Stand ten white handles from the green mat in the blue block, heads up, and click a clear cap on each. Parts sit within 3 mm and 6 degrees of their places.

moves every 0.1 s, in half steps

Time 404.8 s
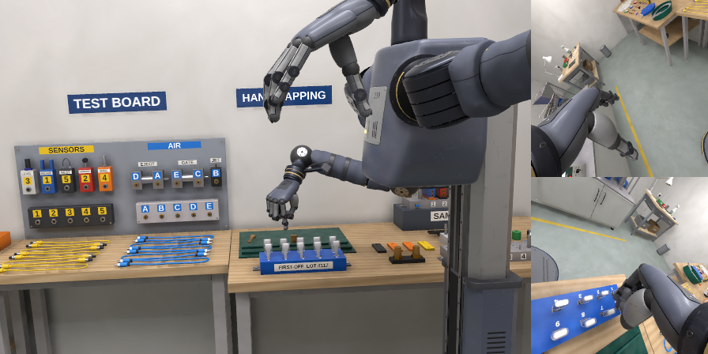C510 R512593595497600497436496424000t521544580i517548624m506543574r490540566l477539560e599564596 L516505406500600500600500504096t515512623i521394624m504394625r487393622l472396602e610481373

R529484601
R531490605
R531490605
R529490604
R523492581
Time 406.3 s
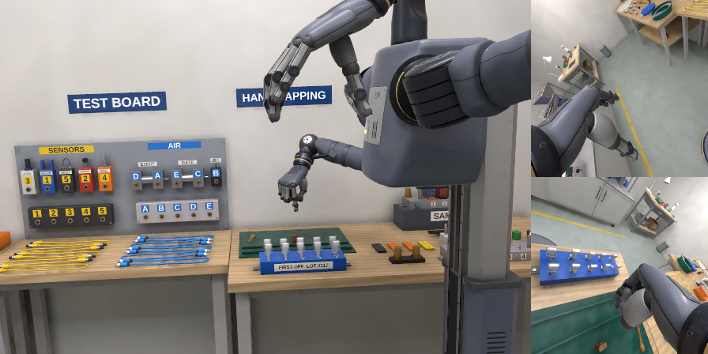C510 R522589627498600498436497423000t521544580i517548624m506543574r490540566l477539560e599556607 L516505406500600500600500504096t515512623i521394624m504394625r487393622l472396602e610481373

hold
hold
hold
hold
hold
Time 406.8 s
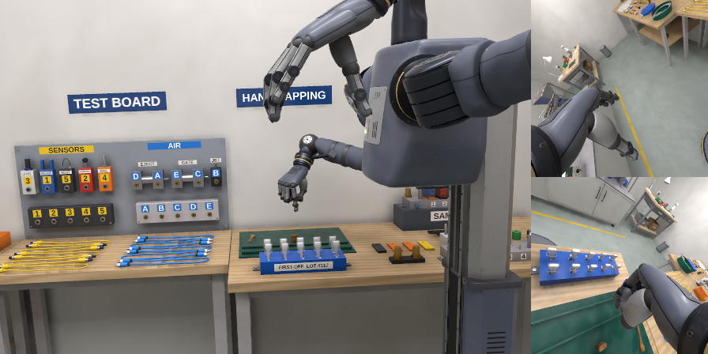C510 R522589628498600498436497423000t521544580i517548624m506543574r490540566l477539560e599556607 L516505406500600500600500504096t515512623i521394624m504394625r487393622l472396602e610481373

hold
hold
hold
hold
hold
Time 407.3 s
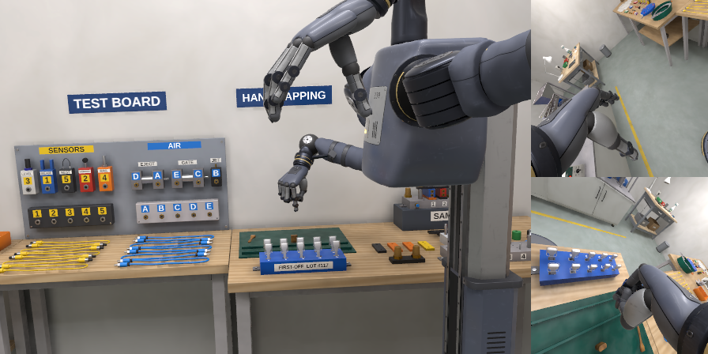C510 R522589628498600498436497423000t521544580i517548624m506543574r490540566l477539560e599556607 L516505406500600500600500504096t515512623i521394624m504394625r487393622l472396602e610481373

hold
hold
hold
hold
hold
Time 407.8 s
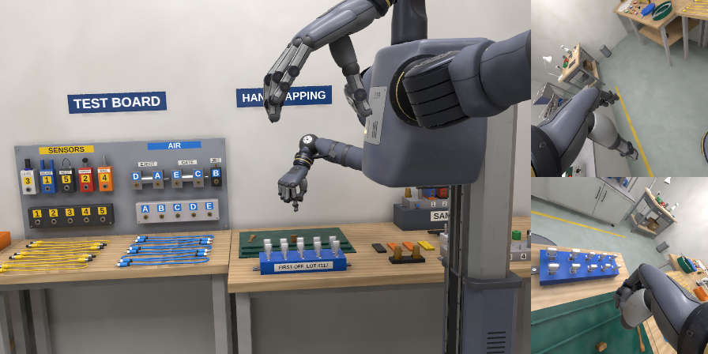C510 R522589627498600498436497423000t521544580i517548624m506543574r490540566l477539560e599556607 L516505406500600500600500504096t515512623i521394624m504394625r487393622l472396602e610481373

hold
hold
hold
hold
hold
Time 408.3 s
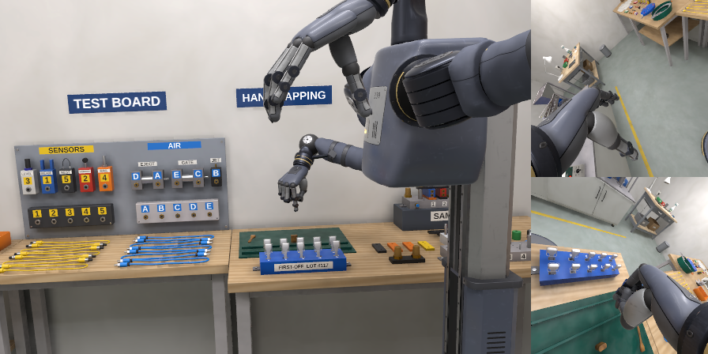C510 R522589627498600498436497423000t521544580i517548624m506543574r490540566l477539560e599556607 L516505406500600500600500504096t515512623i521394624m504394625r487393622l472396602e610481373

hold
hold
R500500482
R500502460
R501510438
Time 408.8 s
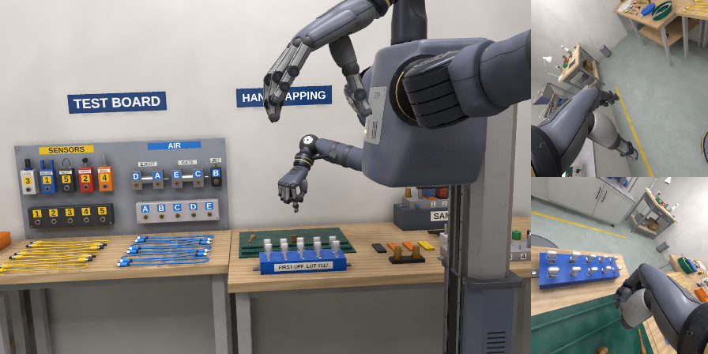C510 R522590624498600498436497423000t521544580i517548624m506543574r490540566l477539560e600557605 L516505406500600500600500504096t515512623i521394624m504394625r487393622l472396602e610481373

R501520425
R502532420499502502500
R502538420
R502540433
R500538450
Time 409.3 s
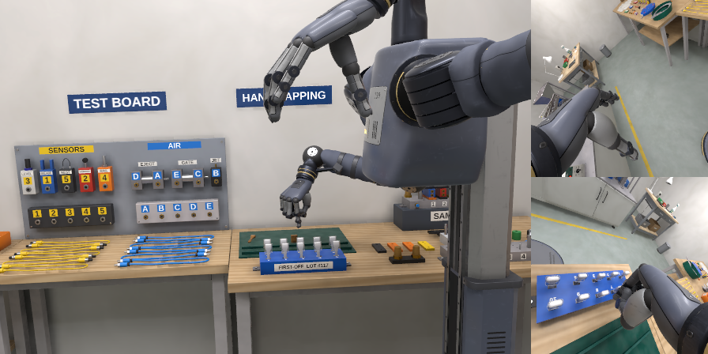C510 R522598604498600497435496424000t521544580i517548624m506543574r490540566l477539560e606562593 L516505406500600500600500504096t515512623i521394624m504394625r487393622l472396602e610481373

R499534473
R499526492
R500516500
hold
R501506498
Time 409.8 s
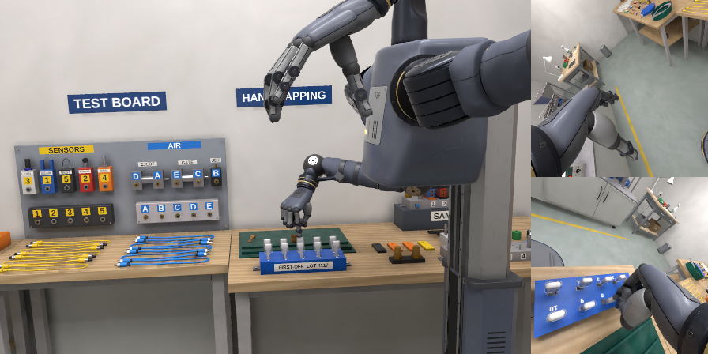C510 R522603600497600497436496424000t521544580i517547624m506543574r490540566l477539560e607563590 L516505406500600500600500504096t515512623i521394624m504394625r487393622l472396602e610481373

R500504497
hold
R500500500
R502492501
R504484498
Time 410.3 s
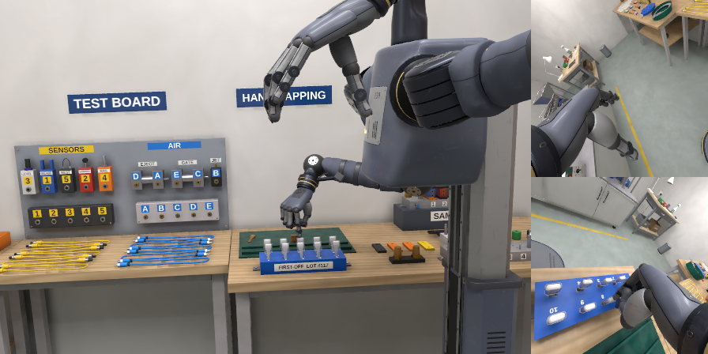C510 R522602599497600497435496424000t521544580i517547624m506543574r490540566l477539560e607563590 L516505406500600500600500504096t515512623i521394624m504394625r487393622l472396602e610481373

R523482480e518496482
R542490457e539494457
R554498446
R551504449
R532514469
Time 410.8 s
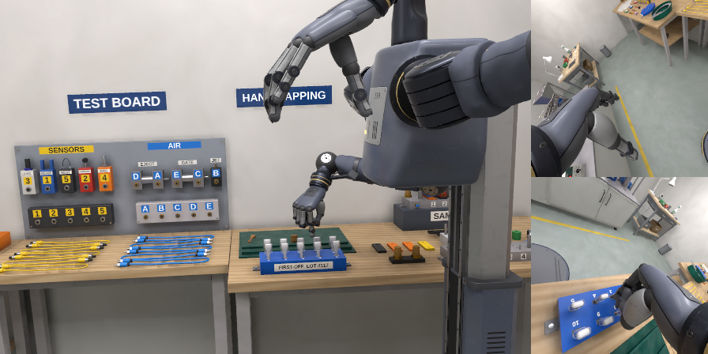C510 R532600590497600497435496424000t521544580i517548624m506543574r490540566l477539560e617561580 L516505406500600500600500504096t515512623i521394624m504394625r487393622l472396602e610481373

R512520489e515488495
R500516500e505490510
R499508504e502496507
R505504504e501498498
R512504505
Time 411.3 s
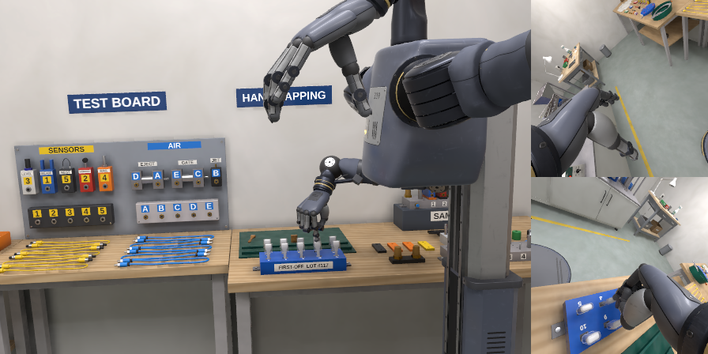C510 R534603588497600497436496424000t521544580i517547624m506543574r490540566l477539560e619559579 L516505406500600500600500504096t515512623i521394624m504394625r487393622l472396602e610481373

R509502505
R502500504
R500490503
R496482502
R482480506
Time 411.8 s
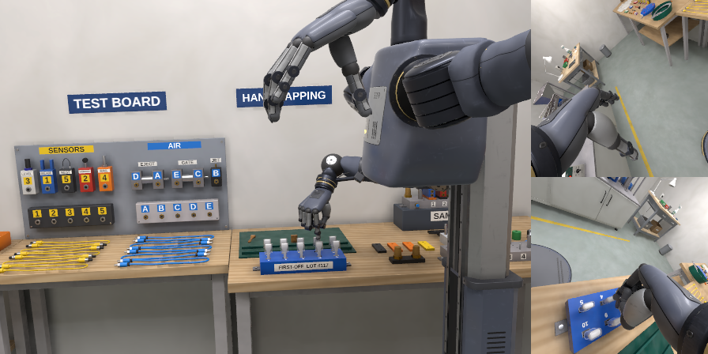C510 R535601589497600497435496424000t521544580i517547624m506543574r490540566l477539560e620558579 L516505406500600500600500504096t515512623i521394624m504394625r487393622l472396602e610481373

R462482510
R439486516
R421490522e436518566
R410494528
R407500528
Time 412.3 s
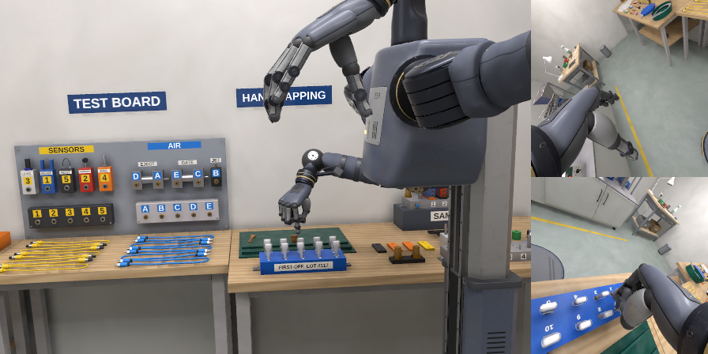C510 R518598594498600497436496424000t521544580i517548624m506543574r490540566l477539560e606562593 L516505406500600500600500504096t515512623i521394624m504394625r487393622l472396602e610481373

R410504525500500500500
R415508522
R432512518
R451516514
R475518508
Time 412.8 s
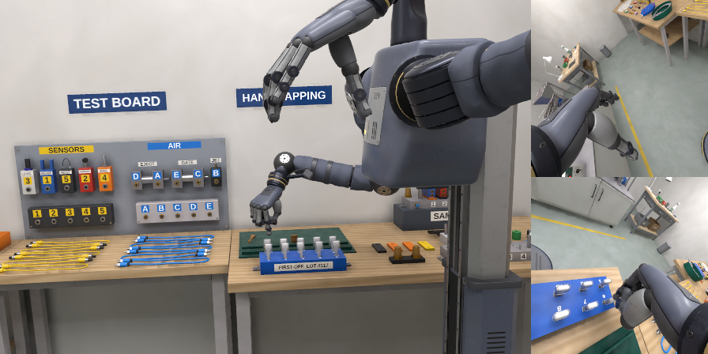C510 R498601599498600497436496424000t521544580i517548624m506543574r490540566l477539560e587565603 L516505406500600500600500504096t515512623i521394624m504394625r487393622l472396602e610481373

R490520502
R500514500
R501506498
R501506496
R501504496
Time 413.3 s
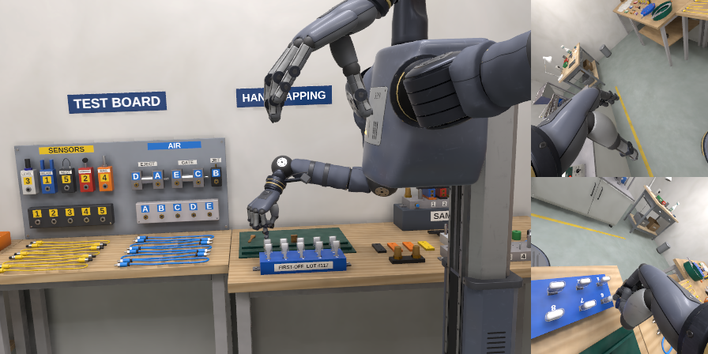C510 R497603599497600497436496424000t521544580i517547624m506543574r490540566l477539560e586565602 L516505406500600500600500504096t515512623i521394624m504394625r487393622l472396602e610481373

R501502496
R501500498
R501492498
R503484500
R500486500
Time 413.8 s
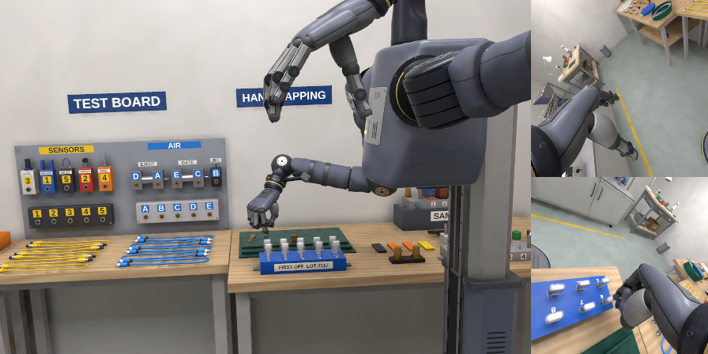C510 R497601599498600497436496424000t521544580i517547624m506543574r490540566l477539560e586565603 L516505406500600500600500504096t515512623i521394624m504394625r487393622l472396602e610481373

R500494500
R500498500
hold
hold
R508470509
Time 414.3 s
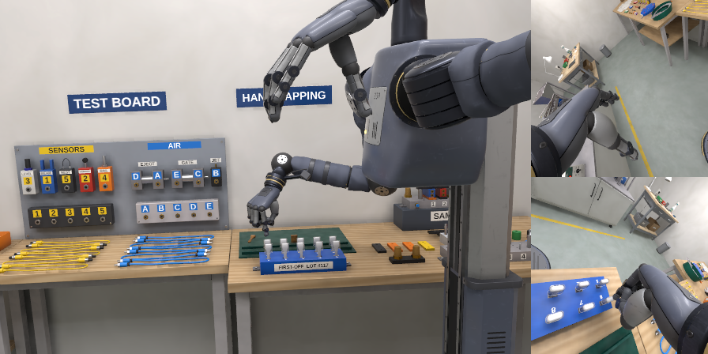C510 R497601599498600497436496424000t521544580i517548624m506543574r490540566l477539560e586565603 L516505406500600500600500504096t515512623i521394624m504394625r487393622l472396602e610481373

R519444521
R533450541
R544472559e523482510
R549482569e526484507
R546484566
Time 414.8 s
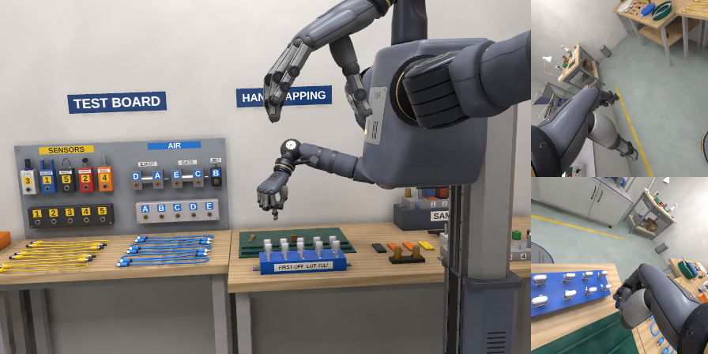C510 R506590611497600497436496424000t521544580i517548624m506543574r490540566l477539560e592560606 L516505406500600500600500504096t515512623i521394624m504394625r487393622l472396602e610481373

R529490540
hold
R500500500
hold
hold
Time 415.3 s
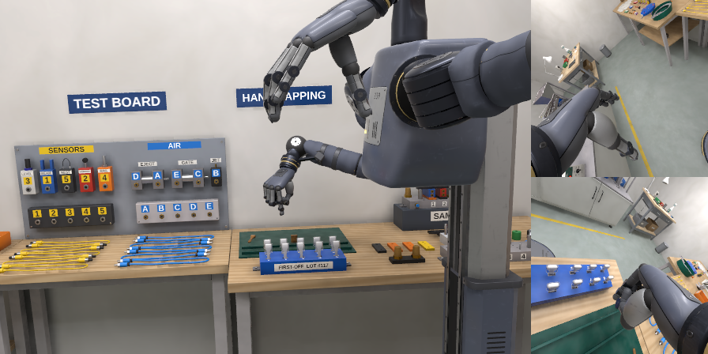C510 R510589616498600497436496424000t521544580i517548624m506543574r490540566l477539560e593559607 L516505406500600500600500504096t515512623i521394624m504394625r487393622l472396602e610481373

R507500482
R517502462
R528512440
R534522424501500498500
R536532418
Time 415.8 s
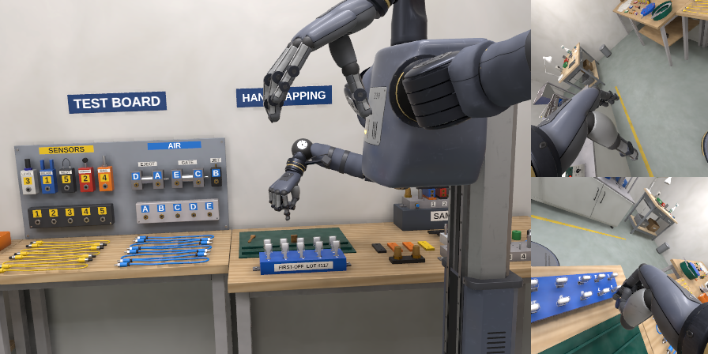C510 R515592604498600498436497424000t521544580i517548624m506543574r490540566l477539560e600561600 L516505406500600500600500504096t515512623i521394624m504394625r487393622l472396602e610481373

R534538421500498500500
R528540434
R522540450
R512534474500500500500
R505526491
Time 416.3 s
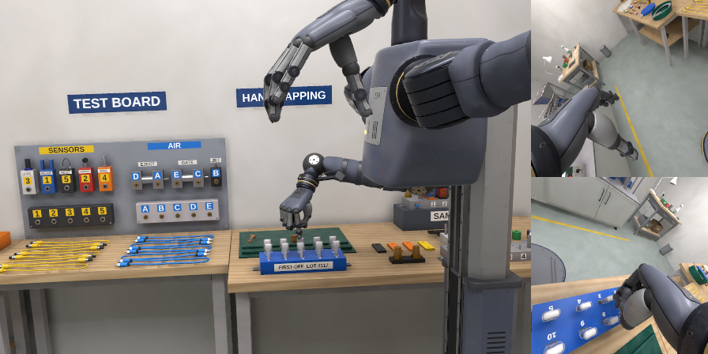C510 R522602589498600498436497423000t521544580i517548624m506543574r490540566l477539560e609563588 L516505406500600500600500504096t515512623i521394624m504394625r487393622l472396602e610481373

R500516500
Re498506490
R504506501
R509506502
R509504502
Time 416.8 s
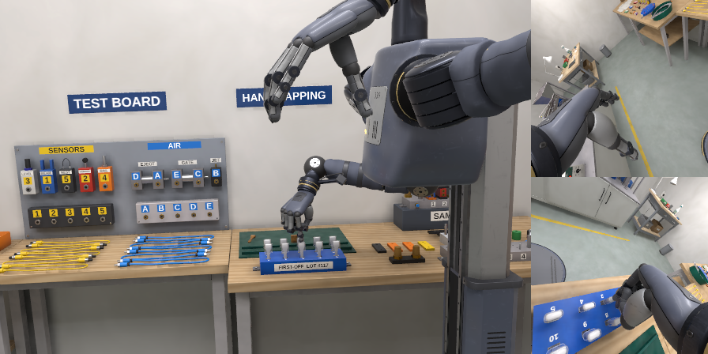C510 R522603589498600498436497423000t521544580i518545624m506543574r490540566l477539560e610563586 L516505406500600500600500504096t515512623i521394624m504394625r487393622l472396602e610481373

R503500503
R500492503
R499484502i500502501
R500486500
hold
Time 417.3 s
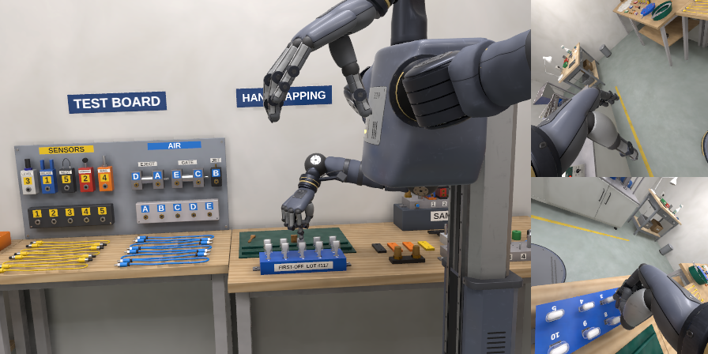C510 R523601589498600498436497423000t521544580i517548625m506543574r490540566l477539560e610562587 L516505406500600500600500504096t515512623i521394624m504394625r487393622l472396602e610481373

hold
hold
hold
R500470516
R498442536499502502500
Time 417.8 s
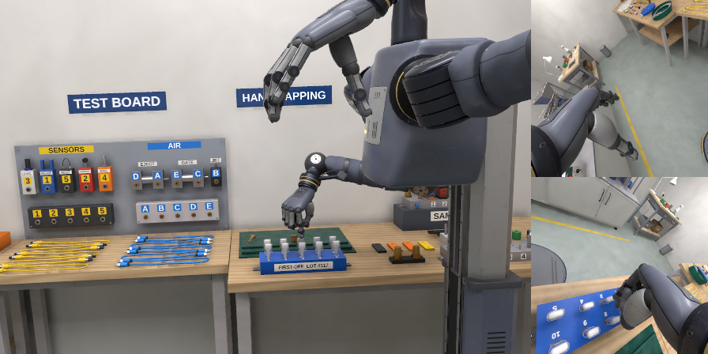C510 R523599590498600498436497423000t521544580i518548625m506543574r490540566l477539560e610562588 L516505406500600500600500504096t515512623i521394624m504394625r487393622l472396602e610481373

R497448568
R497472595
R497484611
R497486605
R499490565
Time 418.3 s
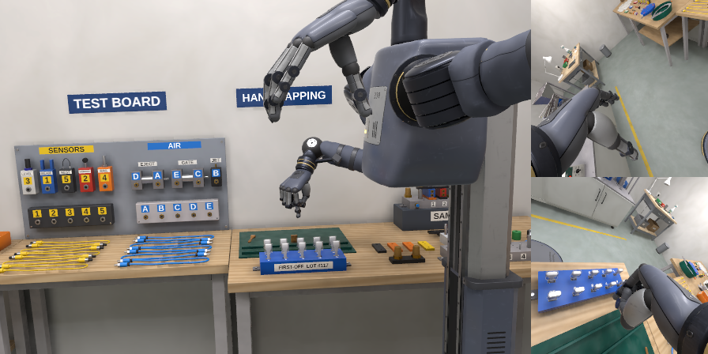C510 R522590613497600497435496424000t521544580i518548625m506543574r490540566l477539560e605557601 L516505406500600500600500504096t515512623i521394624m504394625r487393622l472396602e610481373

R499494523
R500498500
hold
hold
hold
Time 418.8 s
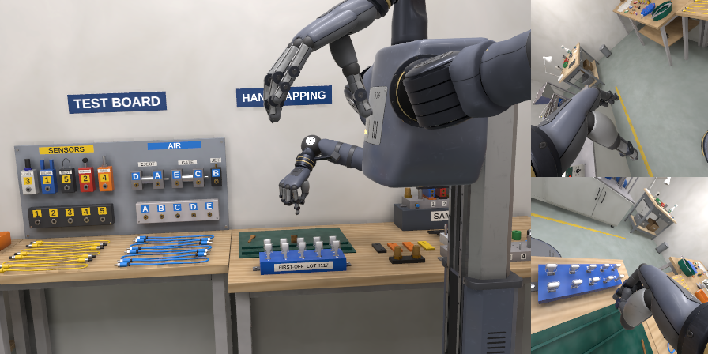C510 R522589616497600497436496424000t521544580i518548625m506543574r490540566l477539560e604556603 L516505406500600500600500504096t515512623i521394624m504394625r487393622l472396602e610481373

R502502501
hold
hold
hold
hold
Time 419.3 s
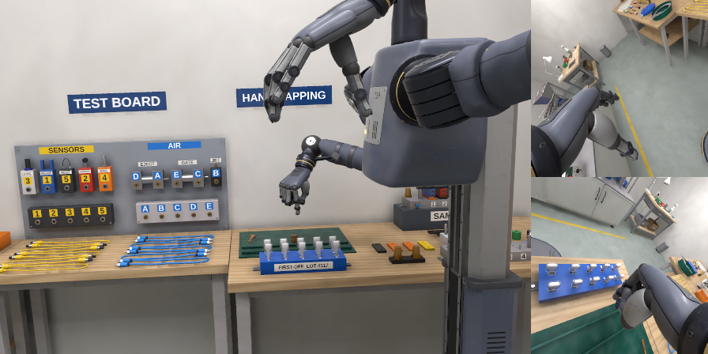C510 R522589616497600497435496424000t521544580i518548625m506543574r490540566l477539560e604556603 L516505406500600500600500504096t515512623i521394624m504394625r487393622l472396602e610481373

hold
R500502500t500500502i499503501m500500501
Rt499498518i499517504m500501512r500499505l501499501
Rt497481538i500534504m499510532r500501525l501497515
Rt495458541i503549500m498538546r498527550l499510539
Rt495448526m498559538r497554549l494542547
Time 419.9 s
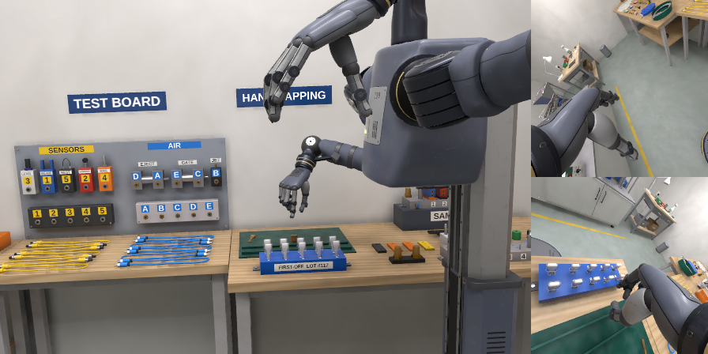C510 R522590616497600497435496424041t517518623i518586629m504563616r488550605l477539588e604556603 L516505406500600500600500504096t515512623i521394624m504394625r487393622l472396602e610481373

Ri504529495m499545520r496563529l493563529
Rt499480498m500527503r500538508l495555505
Rt500493498m500512499r501517499l500524495
Rr501508499l501511495
Rl500505497
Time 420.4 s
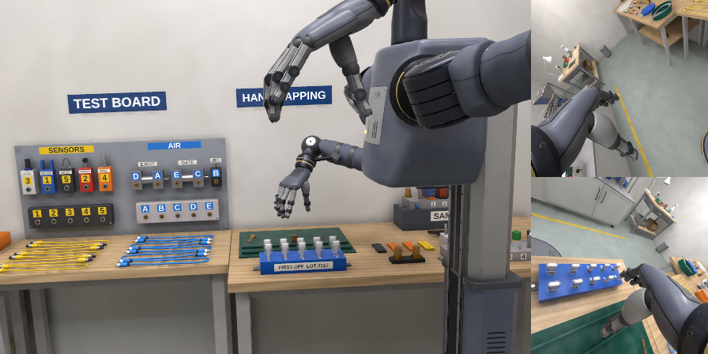C510 R522590616497600497435496424096t515488623i521606624m504606625r487605622l473601604e604556603 L516505406500600500600500504096t515512623i521394624m504394625r487393622l472396602e610481373

Rr500504499
hold
hold
hold
hold
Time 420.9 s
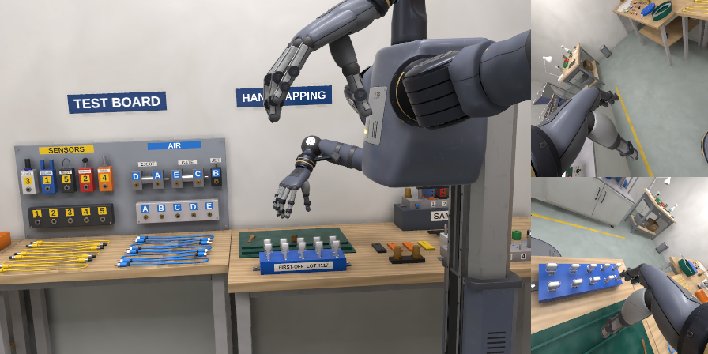C510 R522590616497600497435496424096t515488623i521606624m504606625r487607621l472604602e604556603 L516505406500600500600500504096t515512623i521394624m504394625r487393622l472396602e610481373

hold
hold
hold
hold
hold
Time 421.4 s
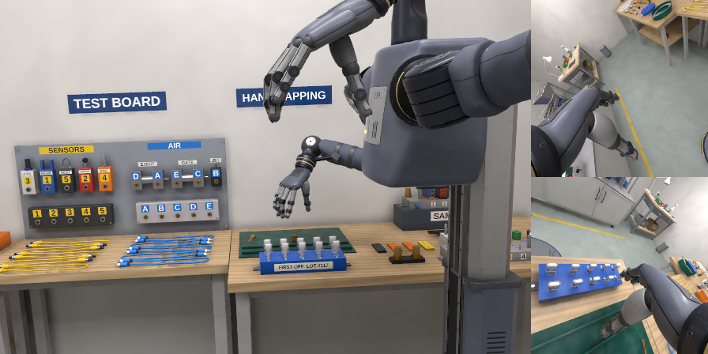C510 R522590616497600497435496424096t515488623i521606624m504606625r487607621l472604602e604556603 L516505406500600500600500504096t515512623i521394624m504394625r487393622l472396602e610481373

done
